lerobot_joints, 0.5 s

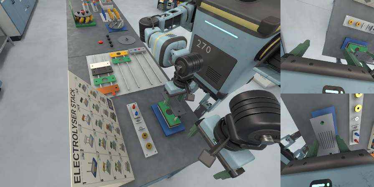R joints 97 -3 -86 87 83 -93 8, 384 105 146, 0 1 -100, 99 -15 0, 56. L joints 120 57 -102 99 99 -91 34, 475 336 226, 0 0 -100, -13 -99 0, 110. Torso joints 495. Base. Camera 713 333 619, -35 -54 -76, -88 48 6
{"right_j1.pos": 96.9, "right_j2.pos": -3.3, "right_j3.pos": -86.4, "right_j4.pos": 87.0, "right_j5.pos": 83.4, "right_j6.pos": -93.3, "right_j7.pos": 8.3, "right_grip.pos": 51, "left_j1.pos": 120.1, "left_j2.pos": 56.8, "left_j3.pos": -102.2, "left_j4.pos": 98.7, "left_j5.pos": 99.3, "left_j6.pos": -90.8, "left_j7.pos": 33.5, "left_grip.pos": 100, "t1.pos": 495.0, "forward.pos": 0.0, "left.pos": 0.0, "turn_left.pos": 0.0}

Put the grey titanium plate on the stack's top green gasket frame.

{"right_j1.pos": 96.4, "right_j2.pos": -3.3, "right_j3.pos": -86.8, "right_j4.pos": 86.9, "right_j5.pos": 82.9, "right_j6.pos": -92.8, "right_j7.pos": 8.1, "right_grip.pos": 47, "left_j1.pos": 120.0, "left_j2.pos": 56.8, "left_j3.pos": -102.2, "left_j4.pos": 98.7, "left_j5.pos": 99.3, "left_j6.pos": -90.8, "left_j7.pos": 33.5, "left_grip.pos": 100, "t1.pos": 495.1, "forward.pos": 0.0, "left.pos": -0.2, "turn_left.pos": 0.0}
